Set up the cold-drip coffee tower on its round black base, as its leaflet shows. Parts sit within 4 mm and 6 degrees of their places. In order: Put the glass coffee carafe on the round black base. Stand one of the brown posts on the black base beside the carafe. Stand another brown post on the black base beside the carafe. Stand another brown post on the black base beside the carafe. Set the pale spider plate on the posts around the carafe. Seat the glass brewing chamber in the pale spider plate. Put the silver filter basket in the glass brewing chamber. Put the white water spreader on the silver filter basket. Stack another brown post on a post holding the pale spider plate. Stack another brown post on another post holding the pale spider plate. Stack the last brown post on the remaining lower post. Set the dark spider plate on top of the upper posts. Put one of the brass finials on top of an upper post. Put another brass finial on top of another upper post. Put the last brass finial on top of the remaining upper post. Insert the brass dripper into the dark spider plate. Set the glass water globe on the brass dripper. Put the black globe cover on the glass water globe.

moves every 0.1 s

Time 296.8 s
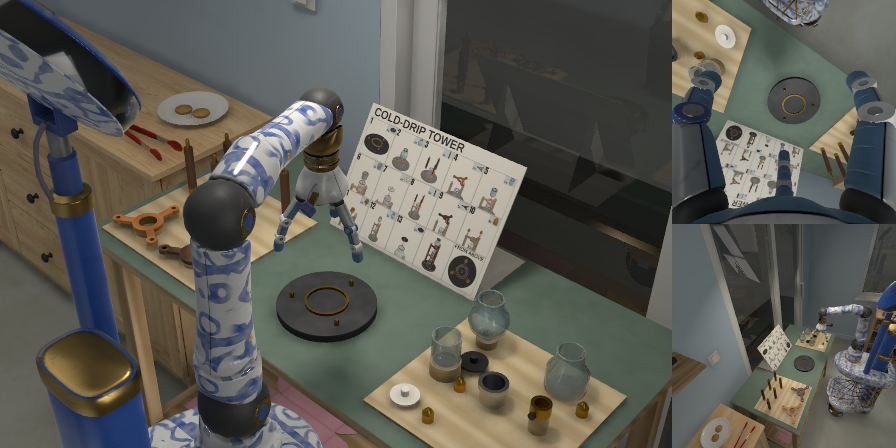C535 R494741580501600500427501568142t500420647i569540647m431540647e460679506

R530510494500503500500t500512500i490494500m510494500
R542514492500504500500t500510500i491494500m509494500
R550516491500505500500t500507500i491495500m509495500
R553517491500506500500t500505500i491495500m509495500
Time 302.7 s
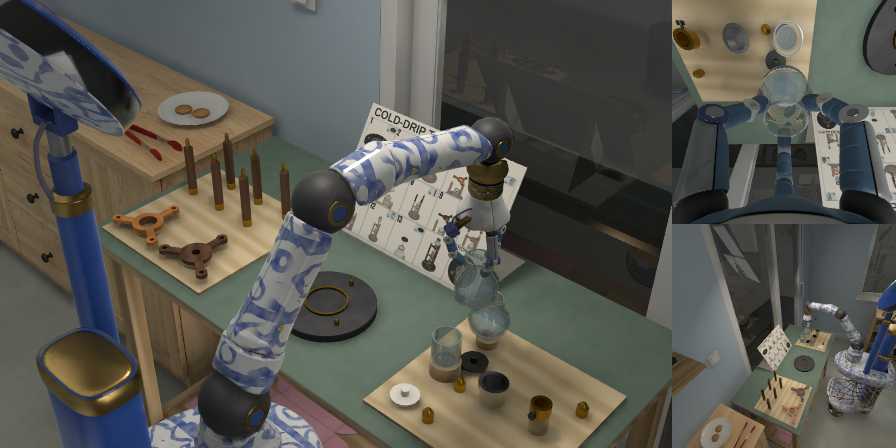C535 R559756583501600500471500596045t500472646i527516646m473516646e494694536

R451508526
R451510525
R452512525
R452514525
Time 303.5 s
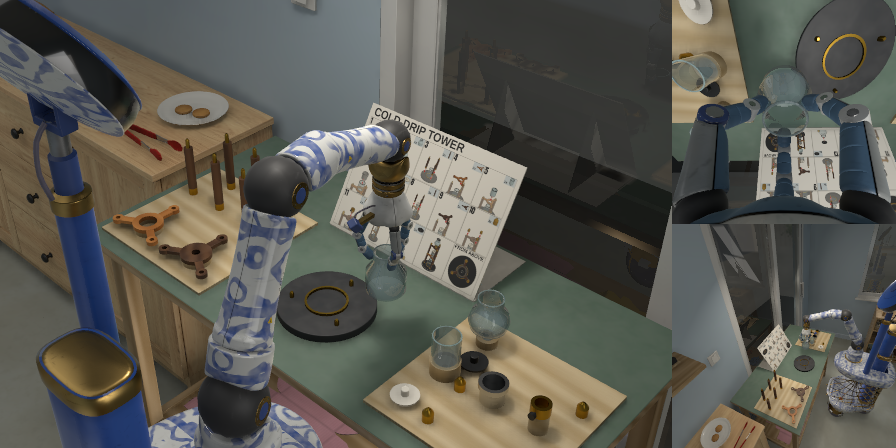C535 R519769604501600500471500596045t500472646i527516646m473516646e477688537

R455521524
R455523523
R456523522
R462522519
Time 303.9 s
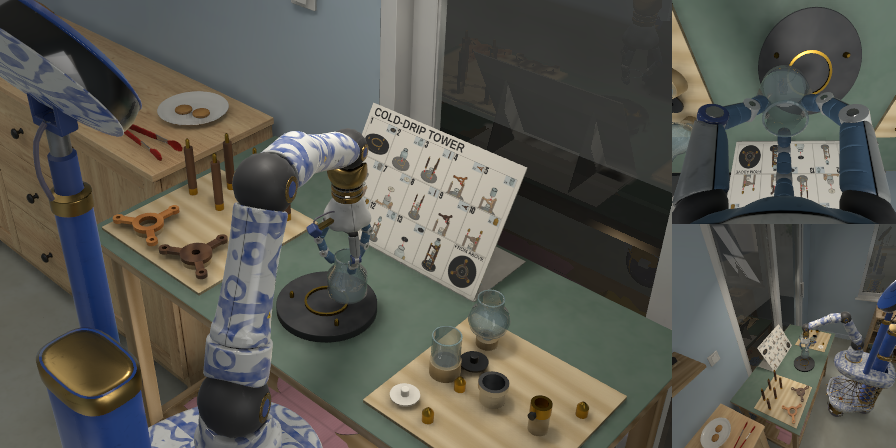C535 R503777612500600500471500596045t500472646i527516646m473516646e472689541

R469520516
R479515511e492505511
R488510506
R495505503
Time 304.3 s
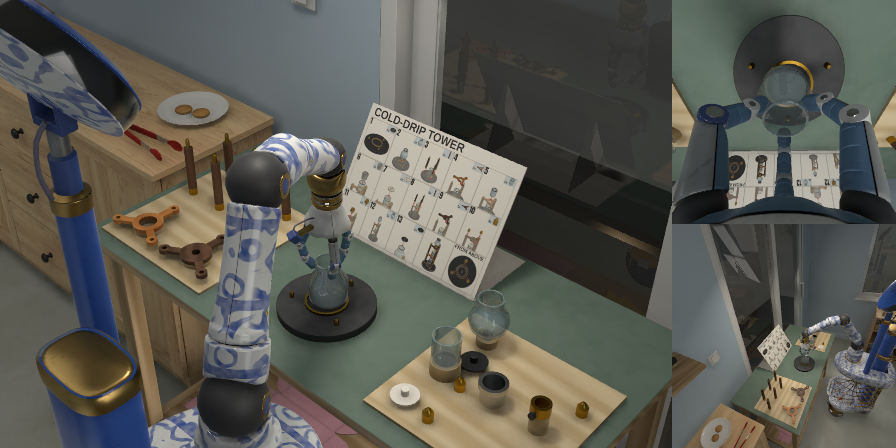C535 R493785617500600500471500596045t500472646i527516646m473516646e469691546

hold
hold
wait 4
R499501501
R499502503
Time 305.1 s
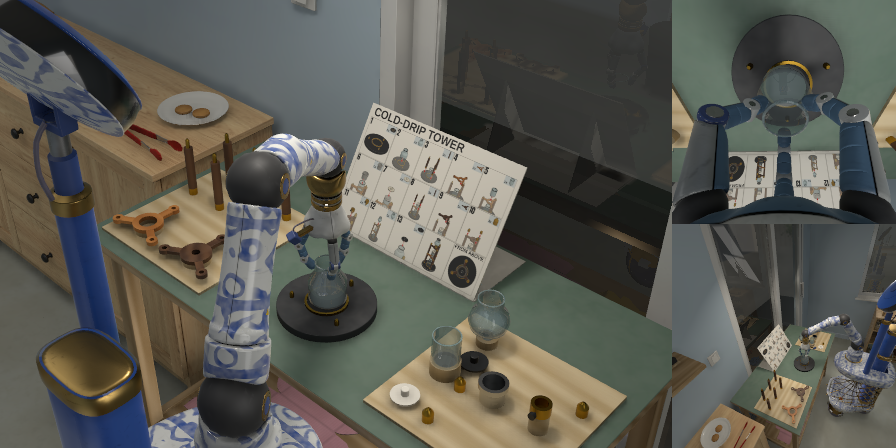C535 R493785618500600501471499596045t500472646i527516646m473516646e469691546

R499503504
R499504503
R499504502
R499504501
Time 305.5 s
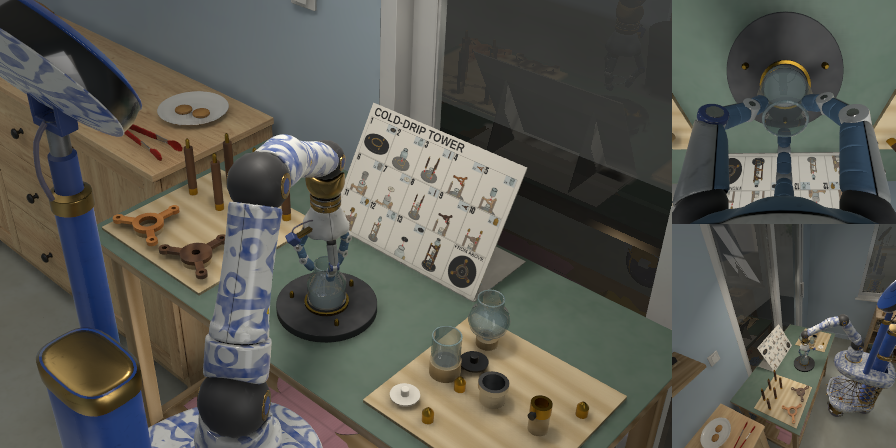C535 R492787619500600500471500596045t500472646i527516646m473516646e469692548

R500504500
R500503500
R500503500i474486487m526483486
R500503500
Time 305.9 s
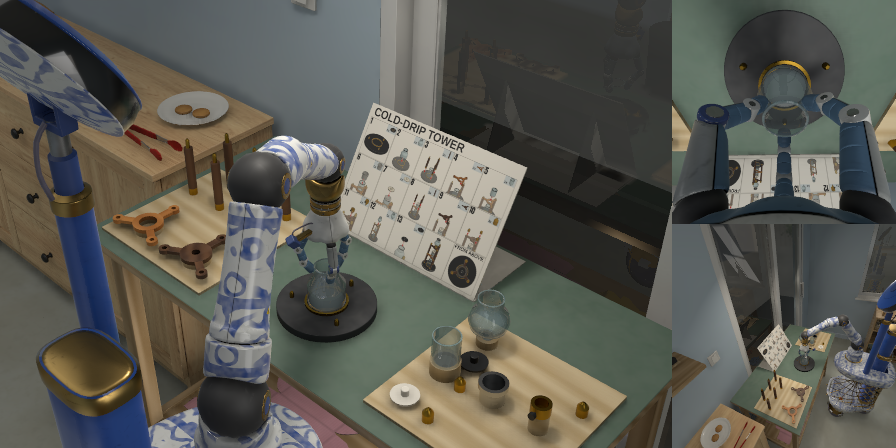C535 R492789619500600501471499596045t500472646i527516646m473516646e469693548

R500503499
R500502499
R500499500
hold
hold
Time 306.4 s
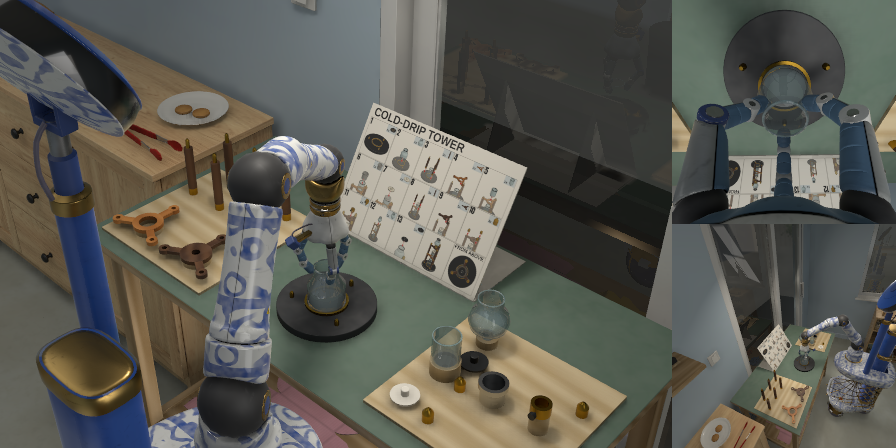C535 R492789619500600501471499596045t500472646i526516646m472516646e469693549

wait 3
R501500500t500519492i476487489m525485488
Rt500509497i489494496m512493496
Rt500499500i500500501m500500501
R500500499t500499500i501500500m499500500
Rt500499500i501501500m499500500
Rt500498499i501501499m499501499
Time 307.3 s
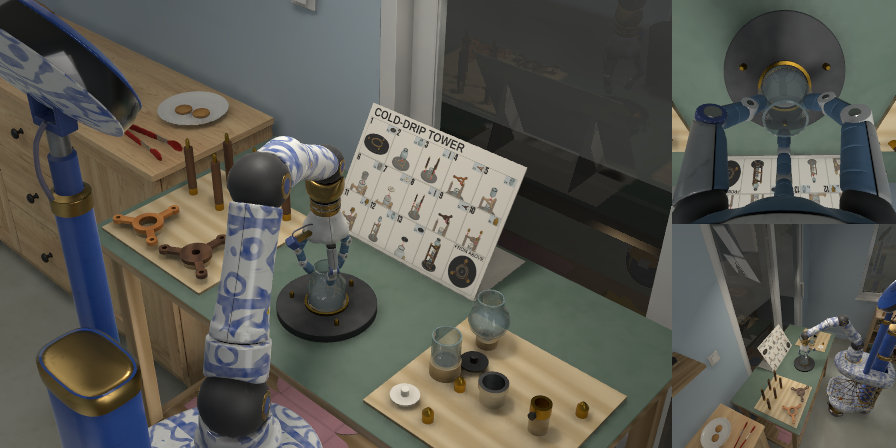C535 R492789619500600501471499596050t500469646i529517646m470517647e469693548

Rt500496500i503502500m497501500
Rt500492500i506503500m494503500
Ri505502500
Ri503501500m498501500
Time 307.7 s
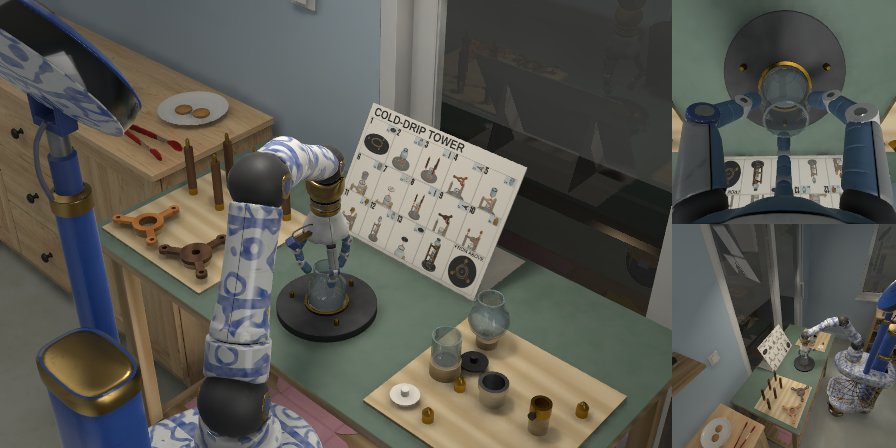C535 R492789619500600501471499596062t500461646i534520646m465520646e469693548

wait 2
R500499500
R500495500e500496501
R500489500e500490501
R500482500e500483501
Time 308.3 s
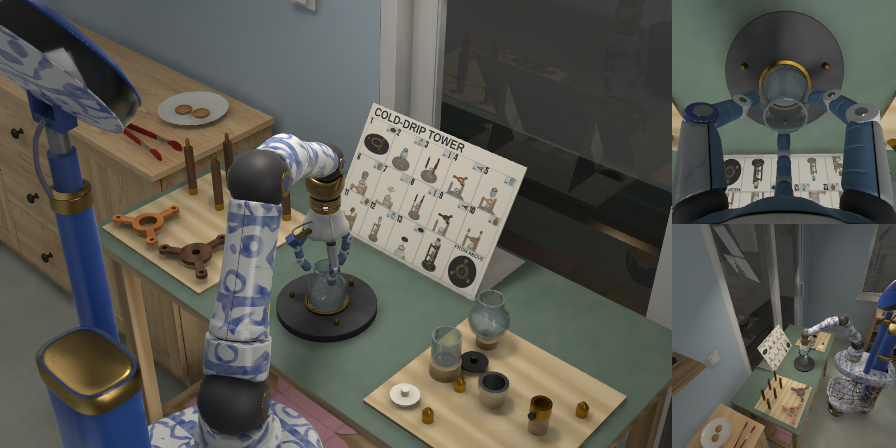C535 R492787619500600501471499596062t500461646i534520646m466519646e469691548

R500477500e500479500
R500474500e500478499
R500475500e500479499
R500479500e500480501
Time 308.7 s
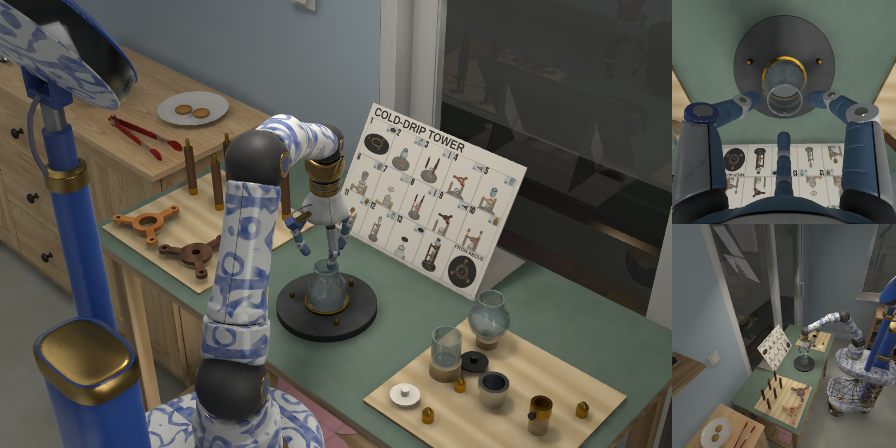C535 R492777619500600501471499596062t500461646i534520646m466519646e469682548

R500481500e500480501
R500480500e501479501
R500477500e501478500
R500477500e500478500
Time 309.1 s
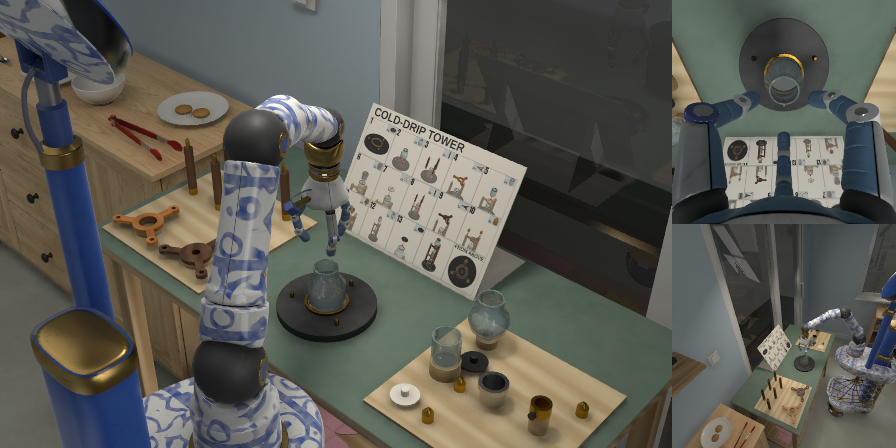C535 R492768619500600501471499596062t500461646i534520646m466519646e469673548

R500478500e500479501
R500479499e500479501
R501479499e500479501
R500479500e500480501
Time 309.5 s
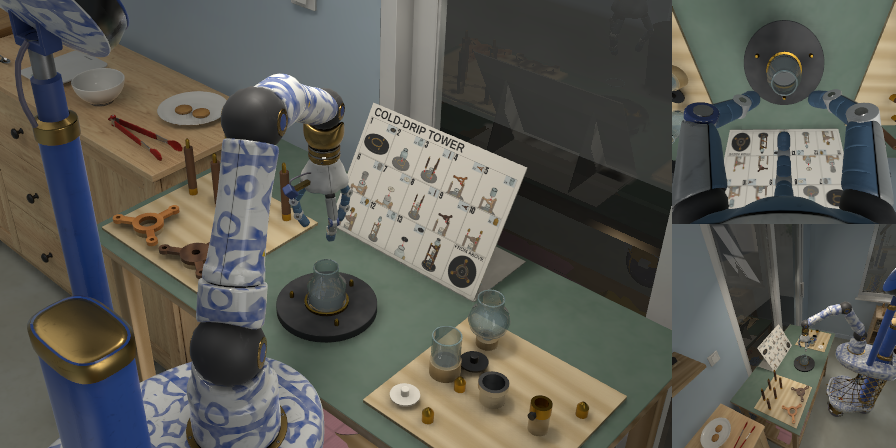C535 R492759619500600501471499596062t500461646i534520646m466519646e469664548

R500480500e501480501
R500484500e501481502
R500490500e501486503
hold
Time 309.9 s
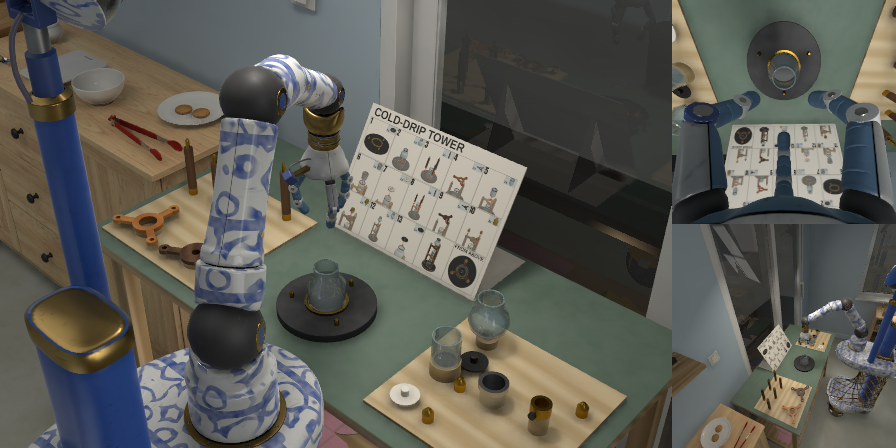C535 R492752619500600501471499596062t500461646i534520646m466519646e469656549

hold
hold
hold
hold
B500501500
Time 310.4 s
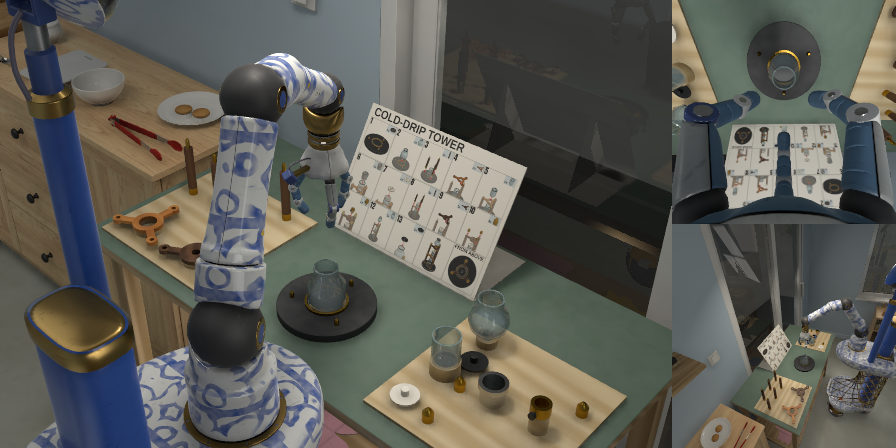C535 R492752619500600501471499596062t500461646i534520646m466519646e469656549

B500506500
B500513500
B500521500
B500528500
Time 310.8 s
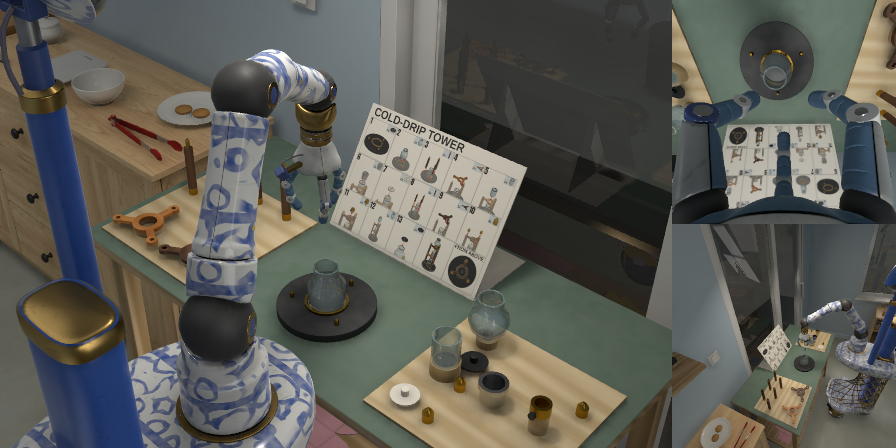C535 R489752622500600501471499596062t500461646i534520646m466519646e466656552

B501535500
B501540500
B501544500
B500548500
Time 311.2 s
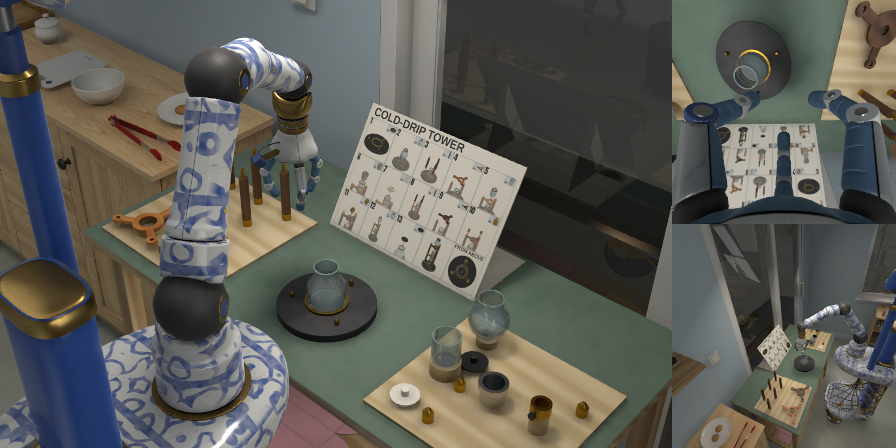C535 R477752634500600501471499596062t500461646i534520646m466519646e454656563

B500549501
B501551501
B501550500
B501550500
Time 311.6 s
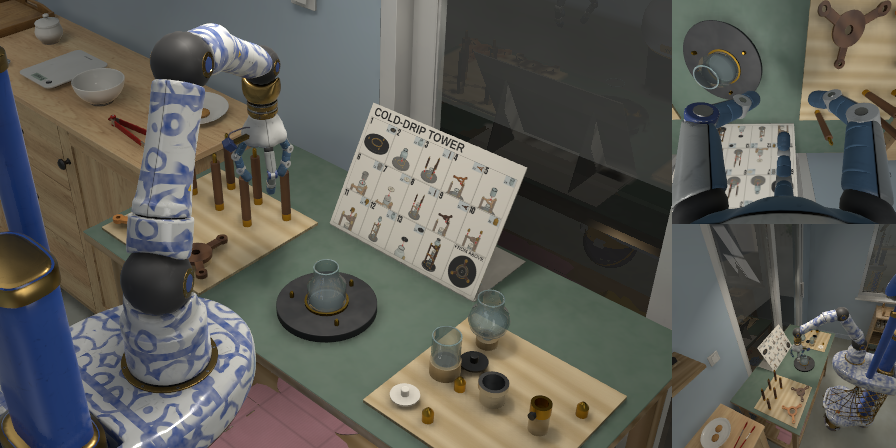C535 R462752648500600501471499596062t500461646i534520646m466519646e439656578

B500546500
B500543500
B500537500
B501532500
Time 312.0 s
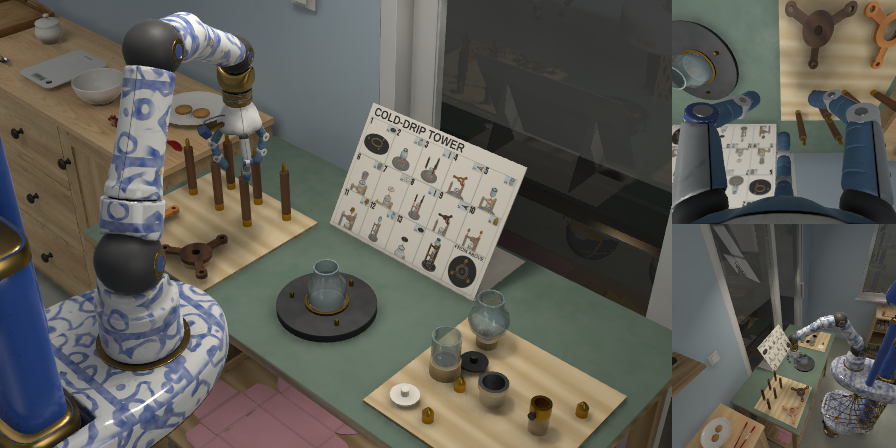C535 R448752661500600500471500596062t500461646i534520646m466519646e426656590

B501525500
B500518500
B500510500
hold
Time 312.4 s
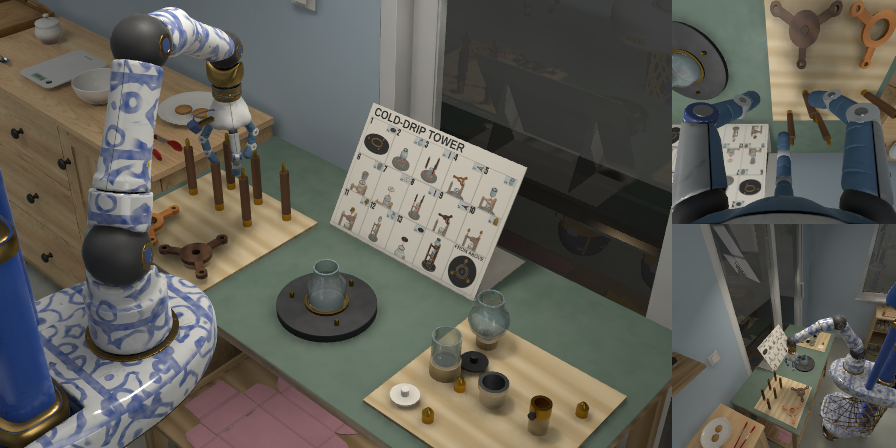C535 R442752666500600500471500596062t500461646i534520646m466519646e420656596

hold
hold
hold
hold
hold
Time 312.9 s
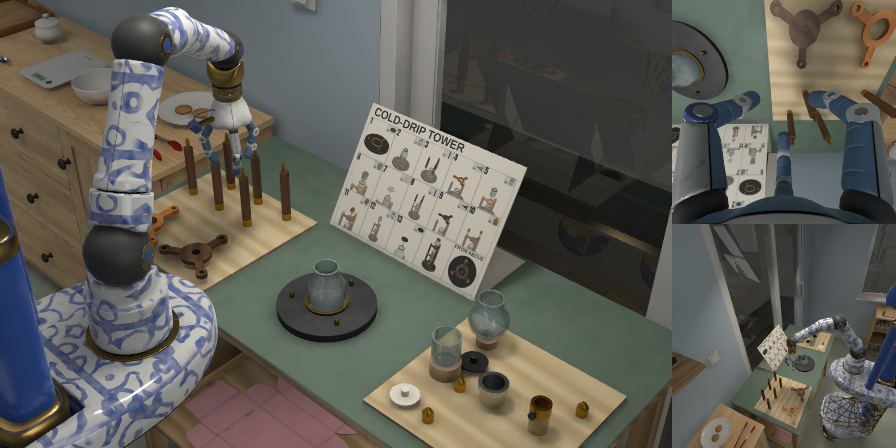C535 R443752666500600501471500596062t500461646i534520646m466519646e420656596

R500502505t500504500i496498500m504498500
R500506513t500510500i491495500m509495500
R501512525t500511500i490494500m510494500
R501517534t500501500i498499500m502499500
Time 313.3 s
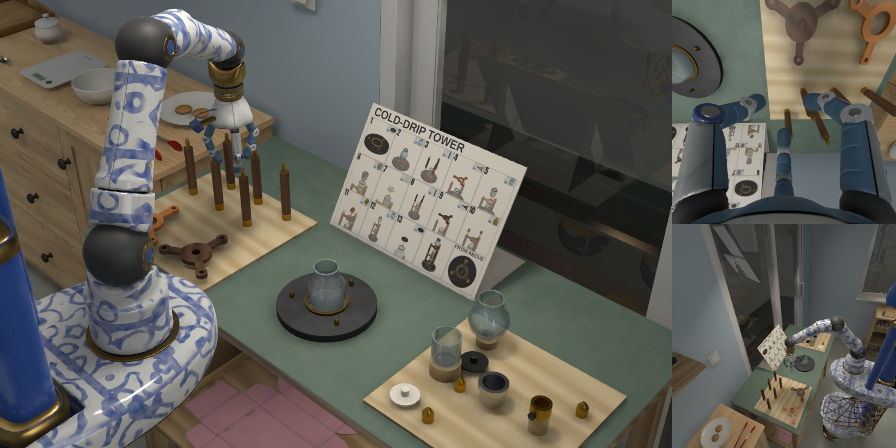C535 R443755672500600500471500596046t500470646i527516646m473515646e421660601

R501522541500500500500t500508497i489494496m511494496
R501524543t500504500i497498500m503498500
R501524538t500505499i494496498m506496498
R500522529t500511496i487492494m514492494
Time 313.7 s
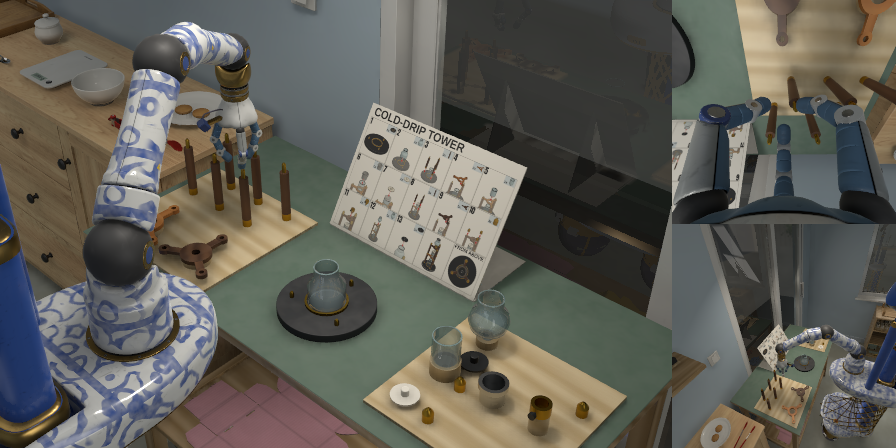C535 R443763686500600499471501596034t500475645i521513645m479512645e423675615

R500517519t500499501i501501501m499501501
R500511510t500503500i496498500m504498500
R500505504t500494503i508505504m492505504
hold
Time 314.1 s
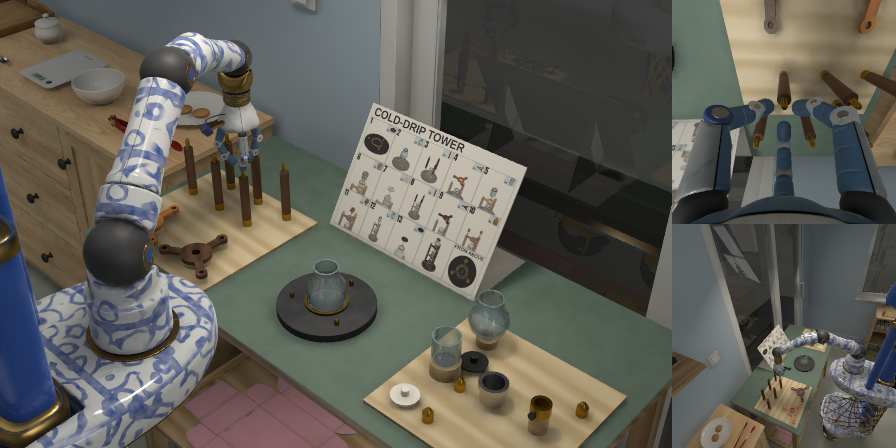C535 R443770694500600500471500596025t500478645i517510644m483510645e424681619

R500500499500500500500
hold
hold
hold
R500505500
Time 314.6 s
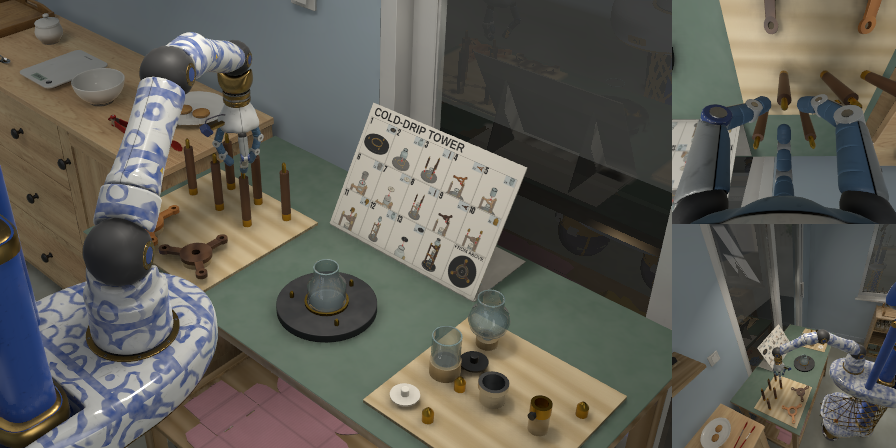C535 R443770694500600500471500596035t500474646i522513646m478513646e424681619

R501512500
R502522501
R502528501
R502529500
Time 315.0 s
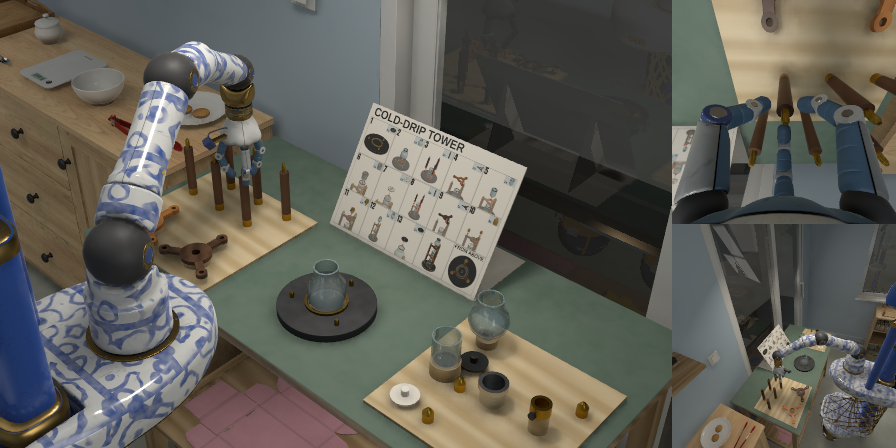C535 R444780694500600500470500596035t500474646i522513646m478513646e424685622

R501526500
R500522499
R500517499t500502500i499499500m502499500
R500511500t500504500i497498500m504498500
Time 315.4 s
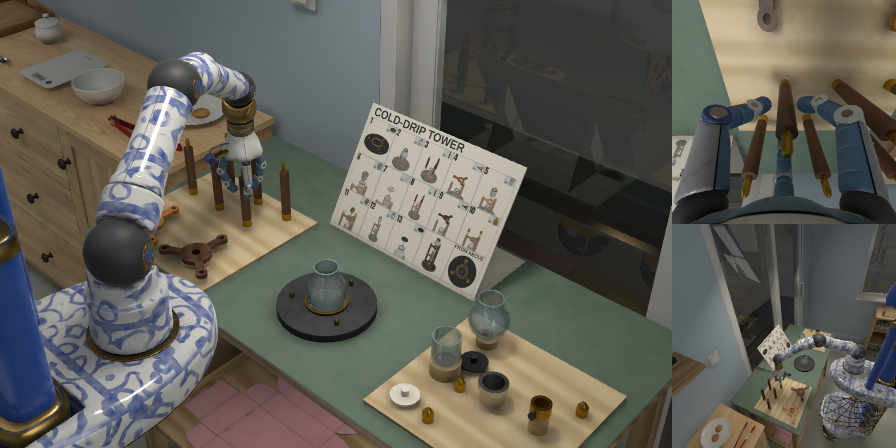C535 R444788694500600500470500596034t500476646i522513646m479512646e425689624

R500507500t500504500
Rt500504500i497498500m504498500
Rt500504500i497498500m504498500
Rt500504500i497498500m504498500
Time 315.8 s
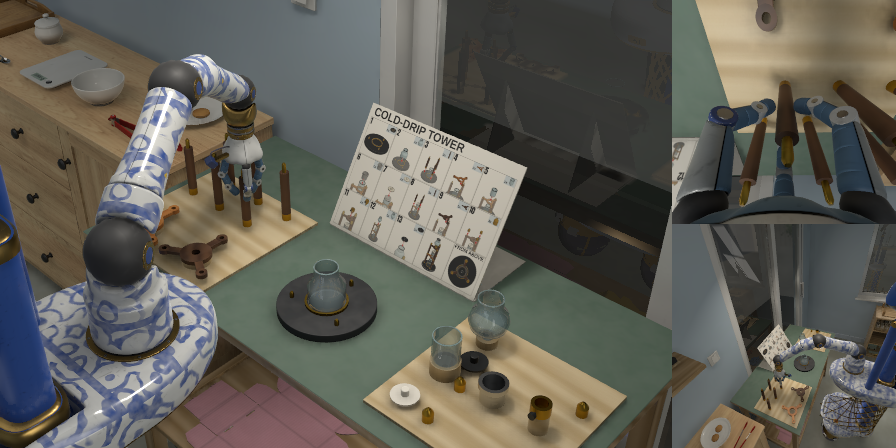C535 R444789694500600500470500596024t500481646i518510646m484510646e425690624

Rt500504500i497498500m504497500
Rt500504500i496498500m504497500
Rt500504500i499499500m499500500
Rt500503499i496498498m505498498
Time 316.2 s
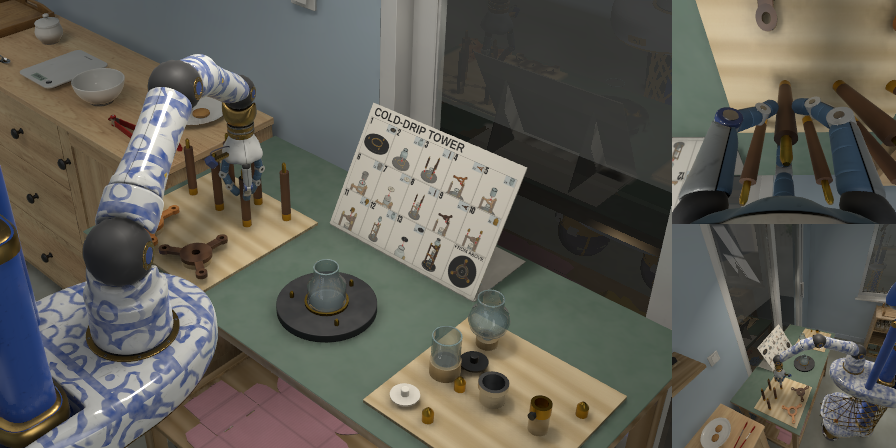C535 R444789694500600500470500596019t500484647i517510647m485509647e425690624

Rt500508496i488493494m513493493
R501499500t500510494i485491492m516491491
R500493500
R501486499i486493492m514492492
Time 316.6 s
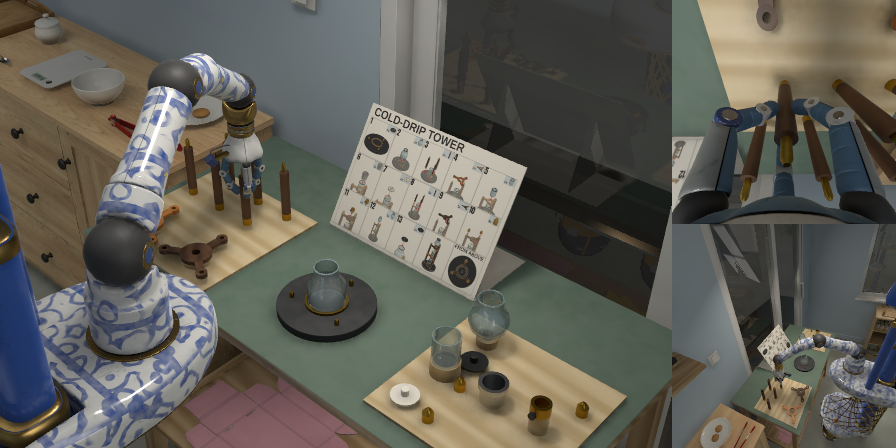C535 R444788694500600500470500596016t500485646i516509646m487508646e425689624

R506481494i486493493
R513480487
R524483476
R533486467
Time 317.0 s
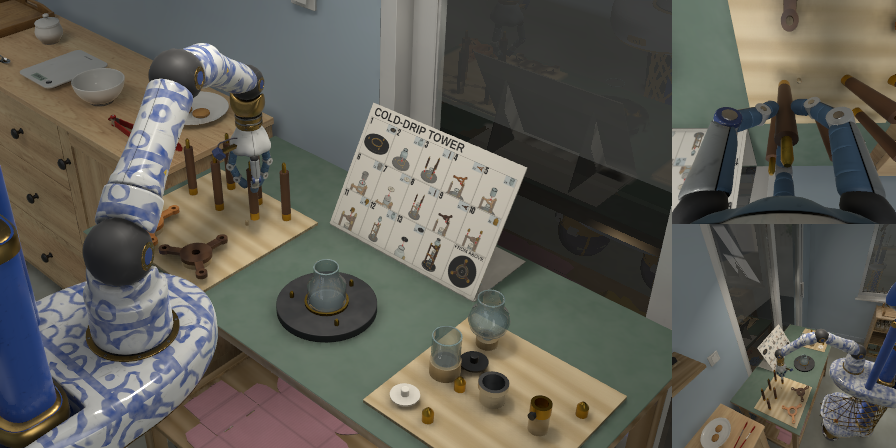C535 R451780687500600500470500596016t500485646i516509646m487508646e428682619

R538489462t500510495i486492492
R539492460t500512494i484491491m516491490
R539495460t500513493i482490489m518490489e515484481
R540496460t500514493i481490489m519490488
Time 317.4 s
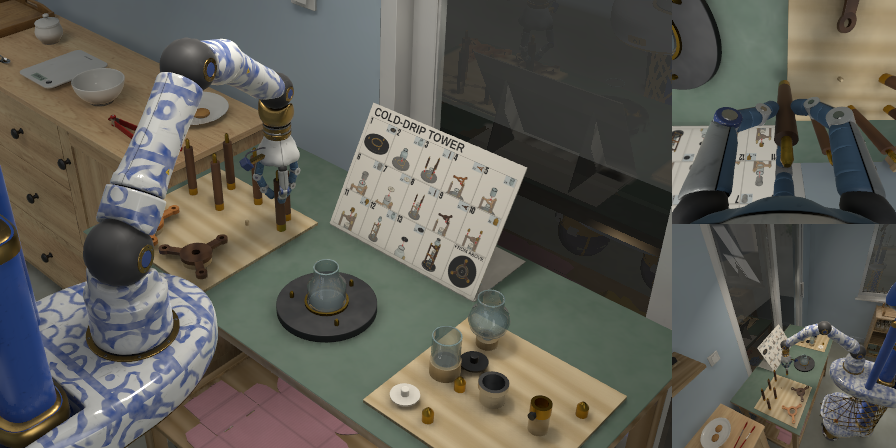C535 R468778670500600500470500596016t500485646i516508646m487507646e435673610

R540497460
R540498460
R541499459
R540500460
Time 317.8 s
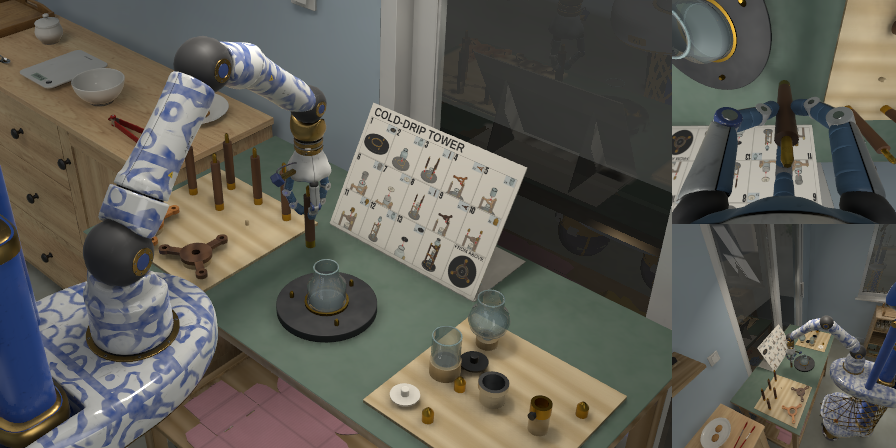C535 R483777656500600500470500596016t500485646i516509646m487508646e443669602

R540501460
R539503461
R535504465500500499500
R529505470
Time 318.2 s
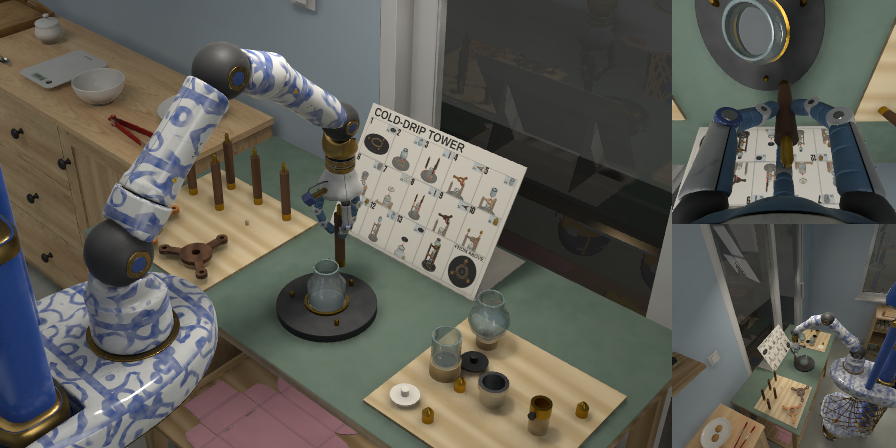C535 R501779638500600500470500595016t500485646i516509646m487508646e451668595

R520505479
R511505488
R505504495
hold
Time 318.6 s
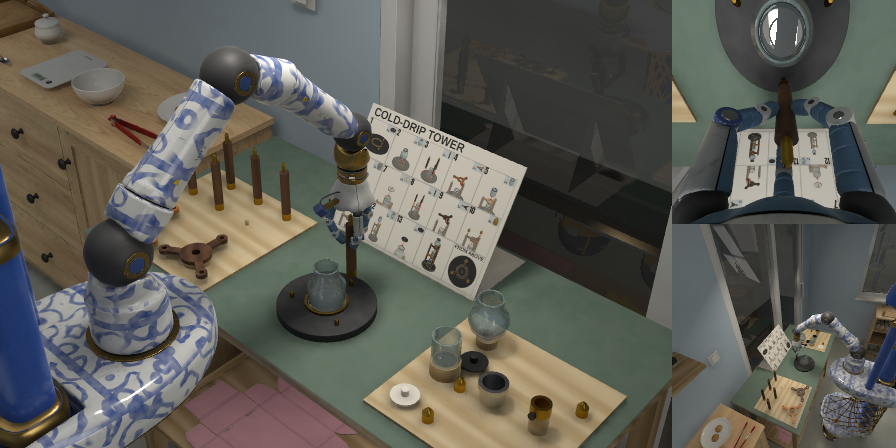C535 R505781634500600500470500595016t500485646i516509646m487508646e455669593

hold
hold
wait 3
R500501499500500501500
R501503498
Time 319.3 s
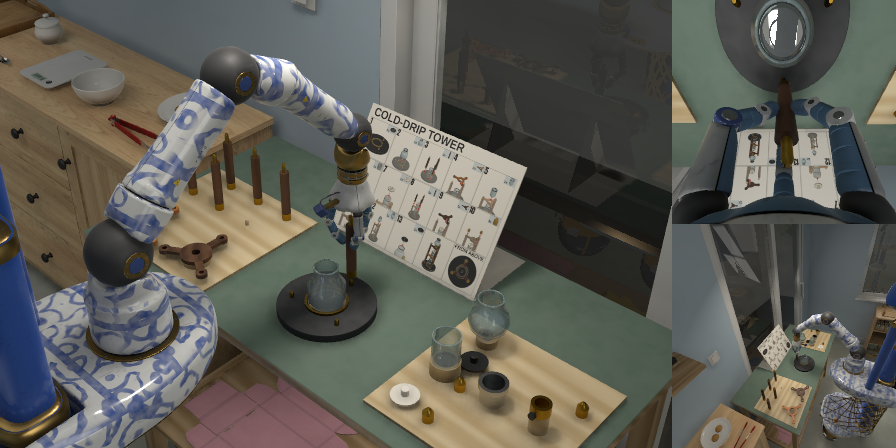C535 R505781634500600500470500595016t500485646i516509646m487508646e455669593

R501505497500500502500
R501505498
R501505498
R500505499
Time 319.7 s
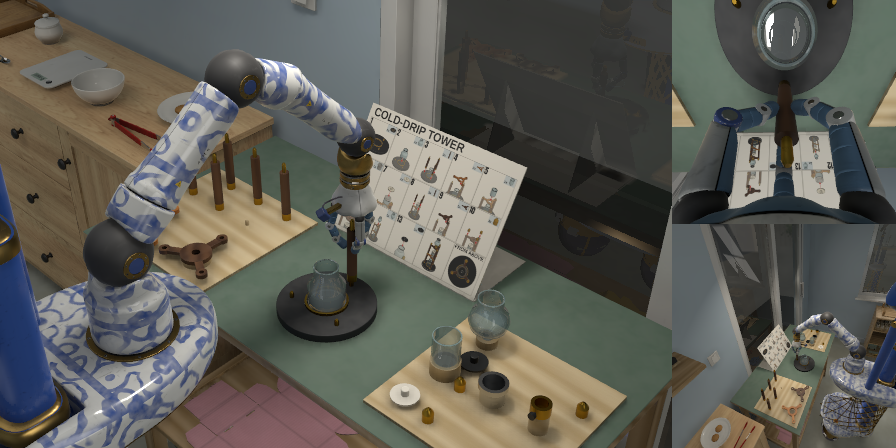C535 R505783633498600500470500595016t500485646i516509646m487508646e456671593

R499505500
R500504500
R500504500
R500504500
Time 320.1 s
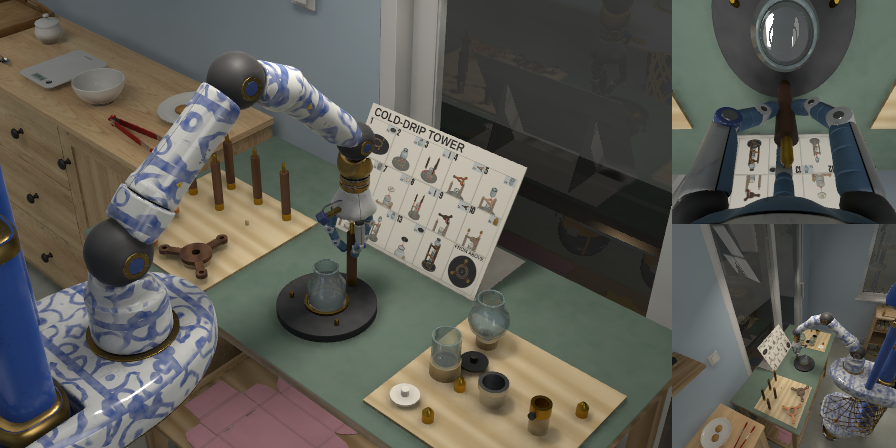C535 R505785633498600500470500595016t500485646i516509646m487508646e457672593

R500505500
R500505500
R500504500
R500504500
